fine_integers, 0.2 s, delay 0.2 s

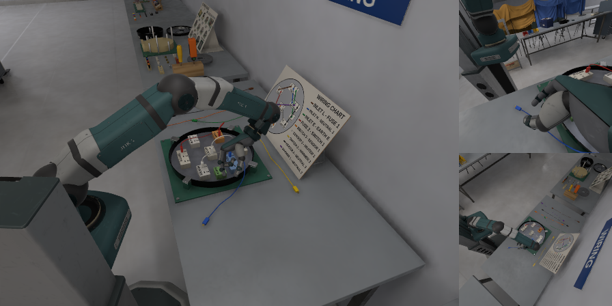R 302 -374 135, -77 5 -64, 23 95 -20, 14, tips 15 26 124, 15 67 125, 7 43 74. Base. Camera -344 -400 766, 76 3 -65, 4 -100 0
30180,-37417,13534,-3693,-22369,1008,1359,1487,2633,12424,1531,6679,12520,662,4305,7368,0,0,0

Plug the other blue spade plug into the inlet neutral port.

24436,-31675,8104,-2691,-20588,-1200,1361,1535,2604,12441,1509,6671,12554,658,4313,7389,6,0,5
